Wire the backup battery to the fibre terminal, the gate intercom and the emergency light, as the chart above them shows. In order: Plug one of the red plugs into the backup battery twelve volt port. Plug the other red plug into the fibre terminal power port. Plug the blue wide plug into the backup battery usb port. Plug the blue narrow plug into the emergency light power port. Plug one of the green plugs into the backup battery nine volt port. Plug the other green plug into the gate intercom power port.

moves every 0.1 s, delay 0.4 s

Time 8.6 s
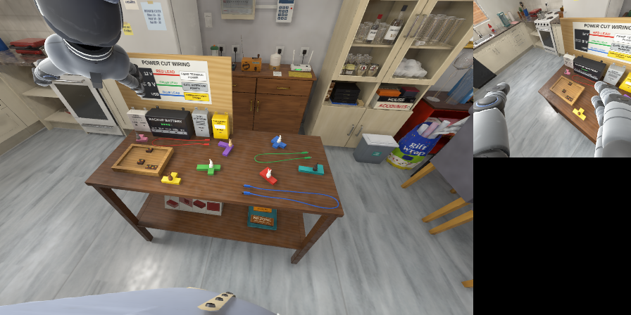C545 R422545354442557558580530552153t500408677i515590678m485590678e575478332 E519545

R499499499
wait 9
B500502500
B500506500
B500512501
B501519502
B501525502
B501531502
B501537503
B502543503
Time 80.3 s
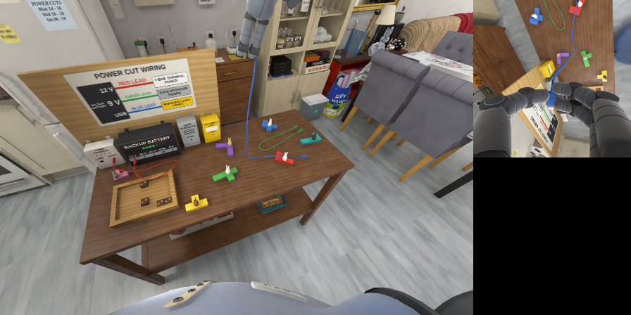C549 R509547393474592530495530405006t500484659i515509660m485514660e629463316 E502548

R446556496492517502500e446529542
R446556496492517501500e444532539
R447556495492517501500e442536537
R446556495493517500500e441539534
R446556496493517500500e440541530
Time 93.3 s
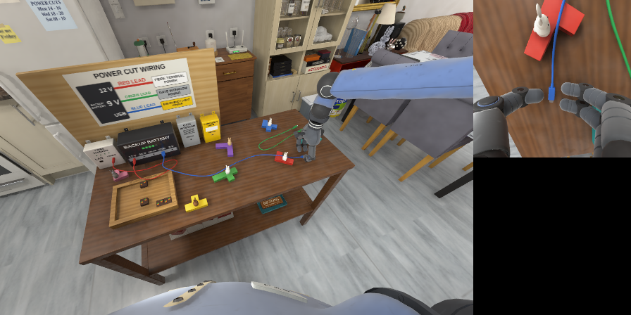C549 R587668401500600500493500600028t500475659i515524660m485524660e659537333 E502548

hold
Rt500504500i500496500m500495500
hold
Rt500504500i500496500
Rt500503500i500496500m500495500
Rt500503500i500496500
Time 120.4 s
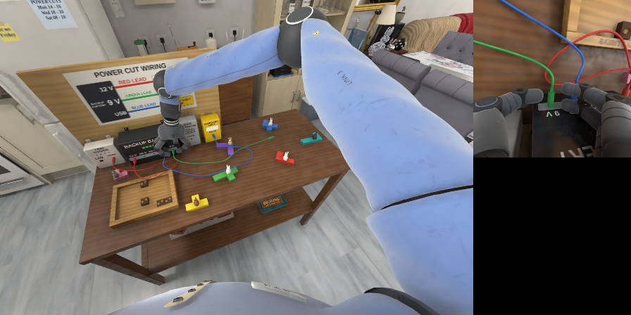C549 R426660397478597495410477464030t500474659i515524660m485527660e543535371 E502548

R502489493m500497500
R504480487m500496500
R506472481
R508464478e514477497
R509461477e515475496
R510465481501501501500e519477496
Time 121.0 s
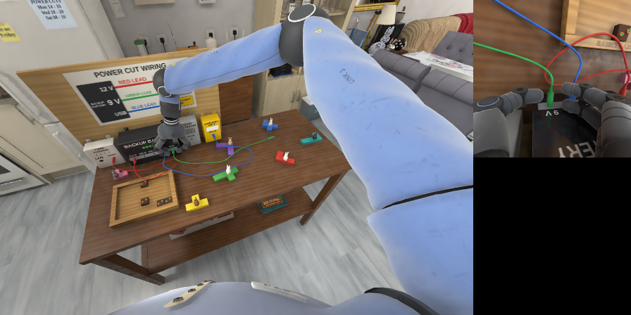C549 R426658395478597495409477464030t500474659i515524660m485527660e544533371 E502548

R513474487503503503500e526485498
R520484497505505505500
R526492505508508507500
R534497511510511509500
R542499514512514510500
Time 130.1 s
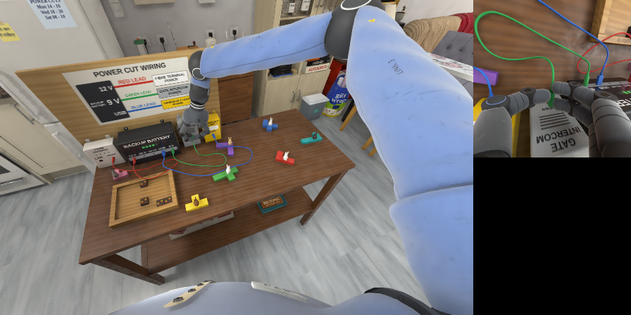C549 R449650409472596494410472466002t500486659i515508661m485512660e570530371 E502548

R499501499
hold
hold
hold
hold
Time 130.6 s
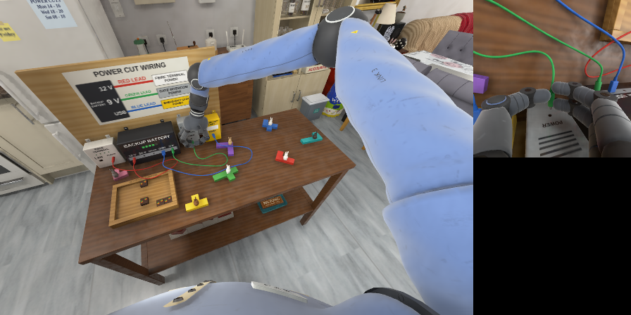C549 R448658409473596493410473466002t500486659i515508661m485512660e565535372 E502548

hold
R499498504500499500500
R498498508500498500500
R497498508
R497499505
R497500504
R496501504
R496501504
R497499505
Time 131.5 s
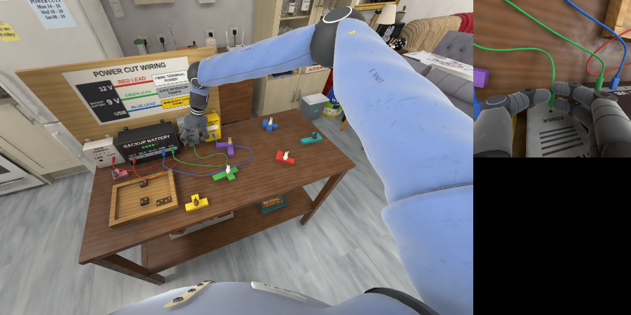C549 R448658412473596493411472464002t500486659i515508661m485512660e564535372 E502548

R498498506
R497498507t500517489i500486491m500486492
R496498509
R496498509
R497498507
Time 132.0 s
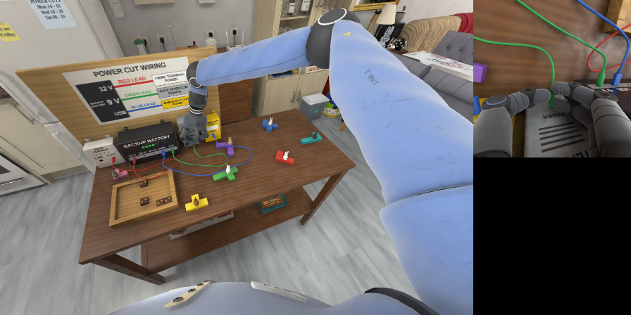C549 R447659414473596493411472464002t500486660i515508661m485512660e561536373 E502548

hold
hold
R498498505
R499498503
R500498501
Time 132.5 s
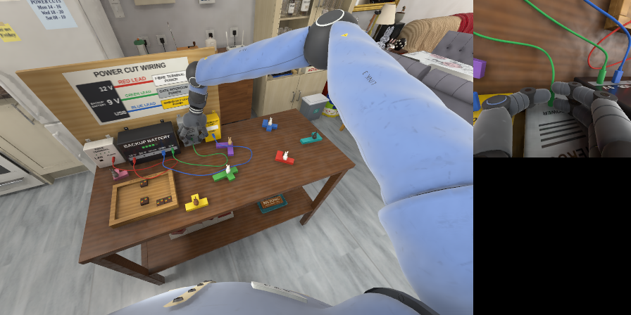C549 R446659416473596493411472464002t500486660i515508661m485512660e560537373 E502548

R500498499
hold
hold
R499498501
R499498502t500510493i500493494m500492495
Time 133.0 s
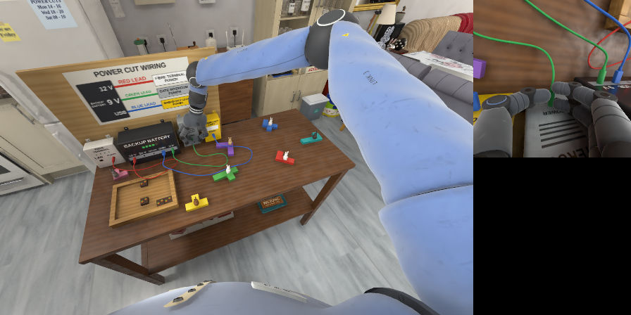C549 R446659416473596494411472464002t500486660i515508661m485512661e561536373 E502548

Rt500499497i500506497m500503498
R499498501t500490499i500515499m500511500
R500498500t500487500m500512500
R499498499t500489501i500512501m500513501
R499498499t500496500i500505500m500510500
Ri500502500m500507500
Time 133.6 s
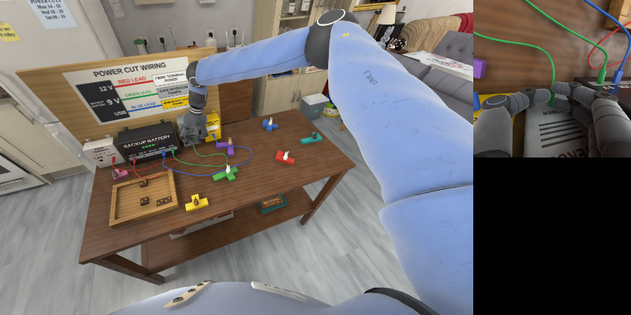C549 R446659416473596494411473464003t500486659i515509660m485513660e561536373 E502548

Rm500505500
hold
R499498498t500496500i500504500m500506500
R500494496t500489502i500513504m500515504
R501488492499500499500t500486509i500521516m500526517
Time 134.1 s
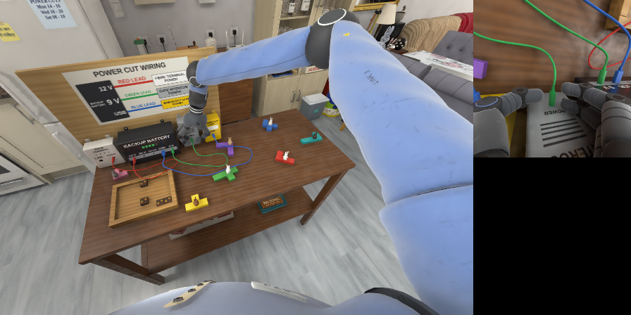C549 R447658415473596493411473464029t500474659i515524660m485526660e561536373 E502548

R505478484t500484516i500516515m500515516e508485498
R508468476500500500500i500509510m500504510e519477496
R515459468502500500500i500502503m500497503e529472494
R522455464503500500500t500497502m500496501e536470491
R531453466506500500500t500500499e544465487
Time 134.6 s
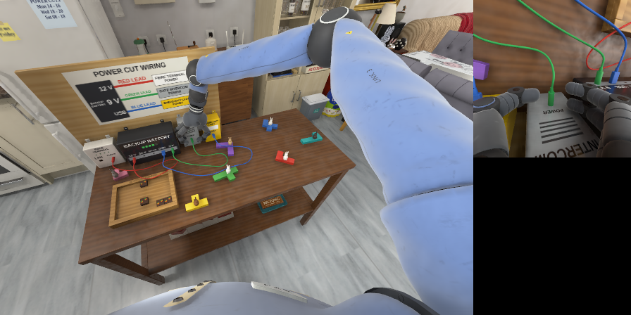C549 R447656414473596493411473464051t500465662i515536666m485542666e562535372 E502548

R539454469509500500500t500499499m500499500
R547457474513501499500
R552463479517502498500
R552472487519502498500e545470476
R549482495519503497500e536475478
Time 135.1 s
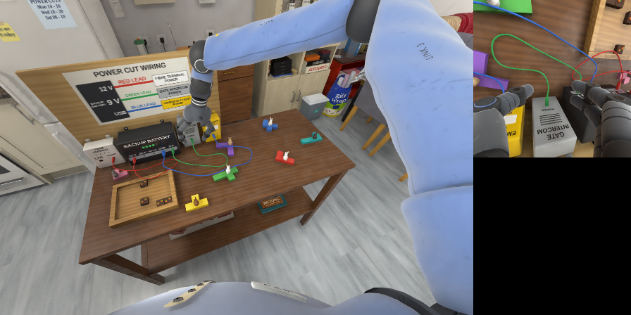C549 R457636399473596499411475463070t500454675i515545676m485546677e580518368 E502548

R540491502517504496500
R531497506514504496500
R519499506510502497500
R511500503507502498500
R505499501
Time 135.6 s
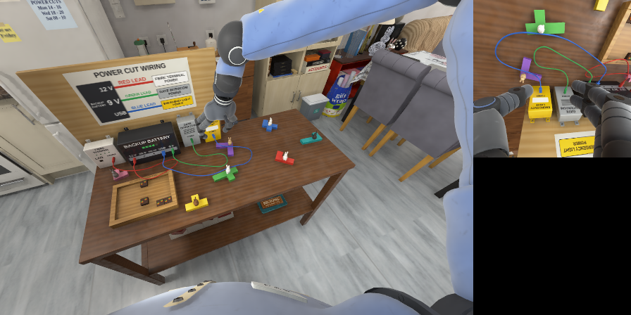C549 R484619391475592530409488461070t500453675i515545676m485546677e605501356 E502548

hold
hold
hold
hold
hold
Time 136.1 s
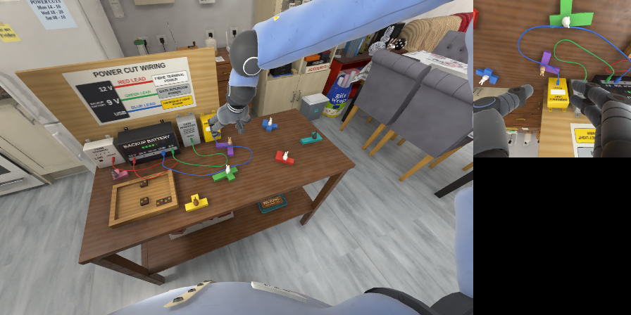C549 R494618394480587546407498464070t500453675i515545676m485546677e609499353 E502548

R498499498
hold
hold
hold
hold
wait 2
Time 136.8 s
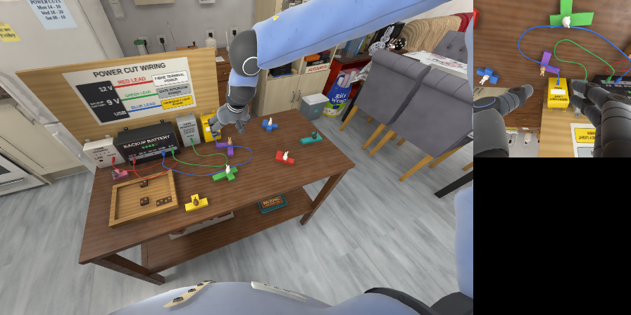C549 R494618394481587546407498464070t500453675i515545676m485546677e609499353 E502548

hold
hold
hold
hold
hold
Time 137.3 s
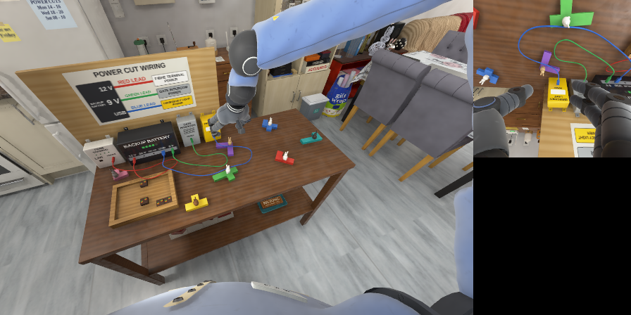C549 R494618394481587546407498464070t500453675i515545676m485546677e609499353 E502548

hold
hold
hold
hold
hold
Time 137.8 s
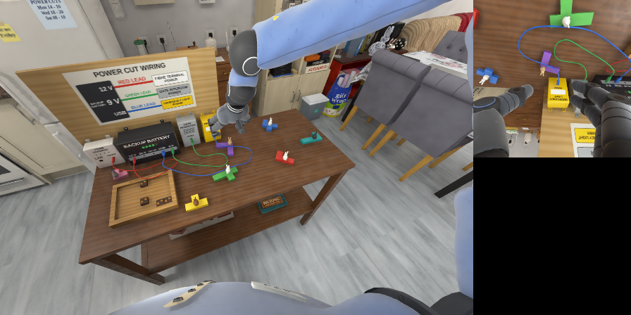C549 R494618394481587546407498464070t500453675i515545676m485546677e609499353 E502548

done
